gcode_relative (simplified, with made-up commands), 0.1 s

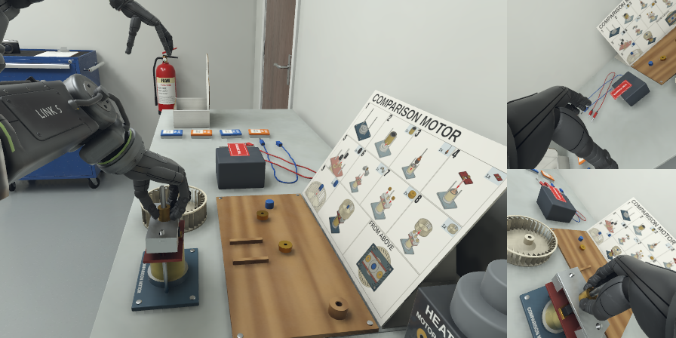R 437 -65 982, 2 5 -100, 88 46 4, 11, tips 13 28 104, 17 52 106, 3 51 105, -10 46 102, -23 48 92. L 383 421 1169, 0 0 -100, -100 0 0, 81, tips 13 10 103, 18 -89 104, 3 -90 105, -11 -90 102, -24 -88 86. Base. Camera 487 -562 1266, 16 90 -40, 99 -16 4

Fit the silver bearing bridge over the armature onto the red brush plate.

T1 G91 G1 X0.3 Y-0.3 Z-1.9 A0.0 B0.0 C0.0 S0.0
T1 M100 (thumb) -0.5 -1.4 0.9
